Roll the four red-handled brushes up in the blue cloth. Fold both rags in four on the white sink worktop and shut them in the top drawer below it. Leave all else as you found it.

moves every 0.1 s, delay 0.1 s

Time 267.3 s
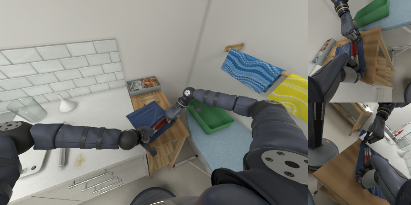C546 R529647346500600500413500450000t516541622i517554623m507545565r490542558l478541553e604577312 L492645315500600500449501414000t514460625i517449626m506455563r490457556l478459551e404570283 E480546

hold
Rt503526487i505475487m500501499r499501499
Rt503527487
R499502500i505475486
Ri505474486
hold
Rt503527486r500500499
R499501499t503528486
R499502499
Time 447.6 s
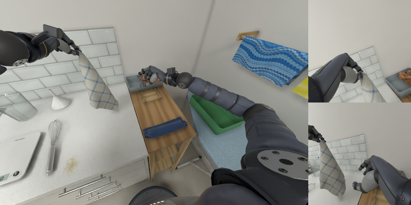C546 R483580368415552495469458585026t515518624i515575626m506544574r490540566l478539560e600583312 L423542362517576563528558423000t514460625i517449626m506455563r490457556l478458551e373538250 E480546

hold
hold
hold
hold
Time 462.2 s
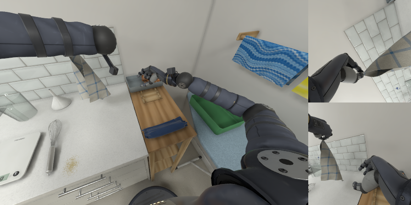C546 R483580368415552495469458585026t515518624i515575626m506544574r490540566l478539560e600583312 L421538364403521510489500401000t513459625i517449625m506455563r490457556l478458551e415508275 E480546

hold
hold
hold
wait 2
R497502497498502502500 L501499500500500502500
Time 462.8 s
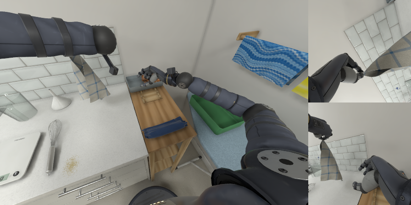C546 R483580368415552495469458585026t515518624i515575626m506544574r490540566l478539560e600583312 L421538364403521510489500401000t513459625i517449625m506455563r490457556l478458551e415508275 E480546

R495504494496504504500 L502499501500500504500
R494505492496505504500 L502499502501499505500
R495505493496506504500 L502500503501499505500
R494506493495507505500 L503501503500500506500
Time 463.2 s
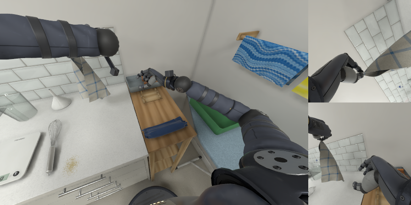C546 R481581365412548498476461589026t515518624i515575626m506544574r490540566l478539560e598589311 L421537364402516510490500400000t513459625i517449625m506455563r490457556l478458551e416508276 E480546

R493506492494507506500 L503500503500500506500
R492507491494508506500 L502500502501499507500e504507507
R491507490494509506500 L503500502501499507500
R491508489493509507500 L503500504500499507500
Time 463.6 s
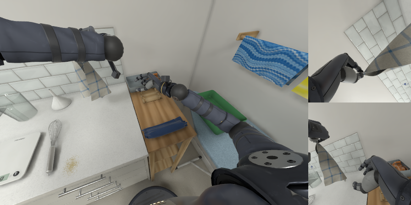C546 R478584362409540504490467594026t515518624i515575626m506544574r490540566l478539560e592603305 L422537366401506509491500400000t513459625i517449625m506455563r490457556l478458551e419510278 E480546

R491508489493509507500 L503499504500499508500
R490508488493510507500e471532477 L504500503501499509500e506508507
R488507488494510508500 L504500504501499509500e505510508
R487507488495511508500 L503500504501499508500e505510507
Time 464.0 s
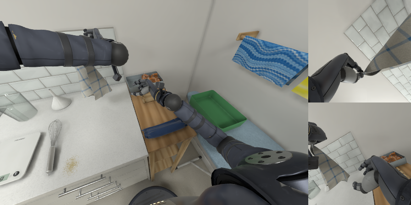C546 R474587358406531514507477597026t515518624i515575626m506544574r490540566l478539560e580617296 L424537367400494507493500400000t513459625i517449626m506455563r490457556l478458551e422512281 E480546

R486507488496512508500 L503500504501499509500e505509506
R486506488496512508500 L504500503501499509500e505509506
R487505488497511508500e462518467 L504500503500499508500e504508506
R487505489497511507500e470511473 L504500504500500508500e504508505
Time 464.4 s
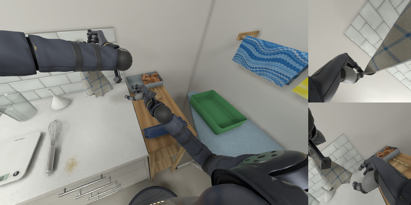C546 R468589353406521528526486596026t515518624i515575626m506544574r490540566l478539560e563630281 L426536369402482506494500400000t513459624i517449626m506455563r490457556l478458551e424516284 E480546

R488505490498510507500e474508477 L503500504501500508500e503508505
R488504491498510506500e477506480 L502500503501499507500e502509505
R489504492498509506500e480504484 L502500502500499506500
R490504492498508505500e481502485 L502500503500499505500e501508504
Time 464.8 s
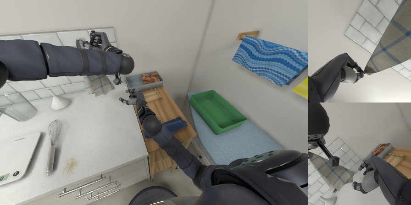C546 R463591350410513541541492591026t515518624i515575626m506544574r490540566l478539560e552634271 L427536370404471505495500400000t513458624i517449626m506455563r490457556l478458551e425520286 E480546

R491504492498507505500e482502484 L502500503501500505500
R491503493498507505500e482501485 L503499502501500505500e500508504
R492503494498506504500e484500488 L502500501500499505500
R495501496499504503500e491500493 L501500501500499503500
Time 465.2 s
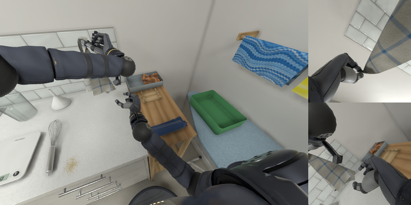C546 R459593347414508551551498586026t515518624i515575626m506544574r490540566l478539560e544635264 L428535372407464504496500400000t513459624i517449626m506455563r490457556l478458551e426523288 E480546

hold
hold
hold
hold
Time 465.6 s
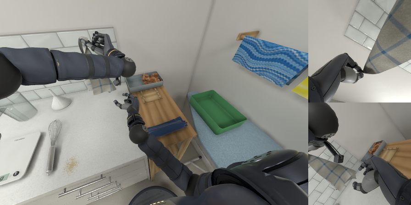C546 R459593346415507553553500585026t515518624i515575626m506544574r490540566l478539560e541634262 L428535372407463503497500400000t513459624i517449626m506455563r490457556l478458551e427524288 E480546

hold
hold
hold
hold
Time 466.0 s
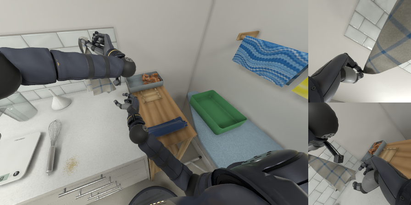C546 R459593346415507553553500585026t515518624i515575626m506544574r490540566l478539560e542634263 L428535372407463503497500400000t513459624i517449626m506455563r490457556l478458551e427524288 E480546

hold
hold
hold
hold
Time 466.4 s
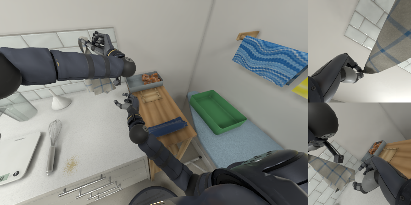C546 R459593346415507553553500585026t515518624i515575626m506544574r490540566l478539560e541634263 L428535372407463503497500400000t513459624i517449626m506455563r490457556l478458551e427524288 E480546

hold
hold
hold
hold
hold
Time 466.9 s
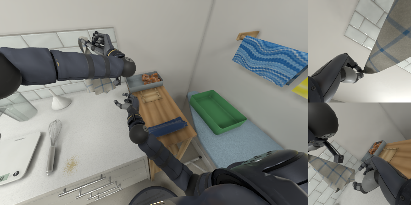C546 R459593346415507553553500585026t515518624i515575626m506544574r490540566l478539560e541634263 L428535372407463503497500400000t513459624i517449626m506455563r490457556l478458551e427524288 E480546

hold
hold
hold
hold
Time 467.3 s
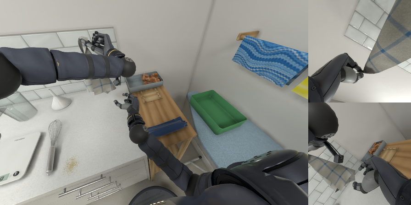C546 R459593346415507553553500585026t515518624i515575626m506544574r490540566l478539560e541634263 L428535372407463503497500400000t513459624i517449626m506455563r490457556l478458551e427524288 E480546

hold
hold
hold
hold
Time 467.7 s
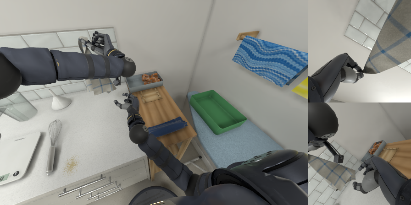C546 R459593346415507553553500585026t515518624i515575626m506544574r490540566l478539560e542634263 L428535372407463503497500400000t513459624i517449626m506455563r490457556l478458551e427524288 E480546

hold
hold
hold
L500499499500499497500e497505501
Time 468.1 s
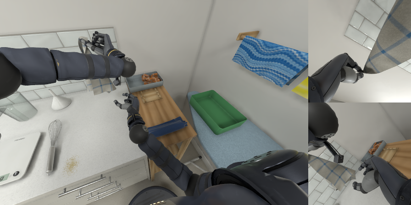C546 R459593346415507553553500585026t515518624i515575626m506544574r490540566l478539560e541634263 L428535372407463503497500400000t513459624i517449626m506455563r490457556l478458551e427524288 E480546

L499498499501498493500e496508502
L498498499501497492500
L499498499501497491500e499506502
L500497499501496490500
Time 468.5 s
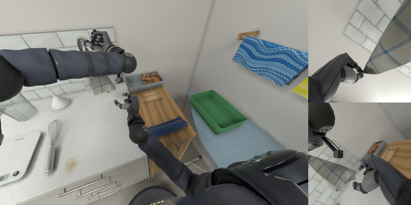C546 R459593346415507553553500585026t515518624i515575626m506544574r490540566l478539560e542634263 L428535371404472500500501400000t513459624i517449626m506455563r490457556l478458551e426526289 E480546

L499497499501496489500
L499497498502496489500e501505502
L498497498502496488500
L497497498501495486500
